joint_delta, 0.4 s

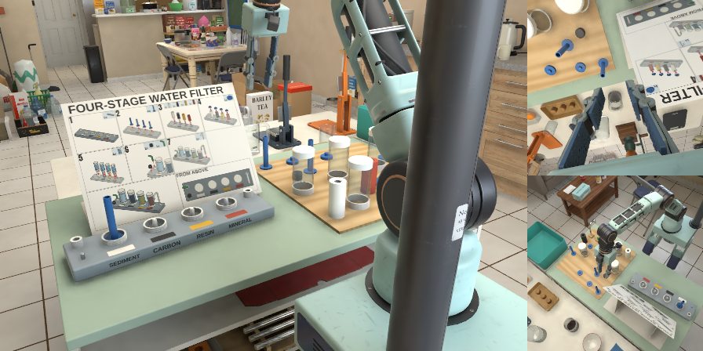R joints 4 34 -9 57 8 75 -12, 674 -91 279, 25 0 -97, 1 100 0, 40. Torso joints 346. Base. Camera -300 415 483, 81 -43 -39, -47 -88 -2

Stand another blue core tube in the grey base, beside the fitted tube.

R530607499440512445503500 B500500500
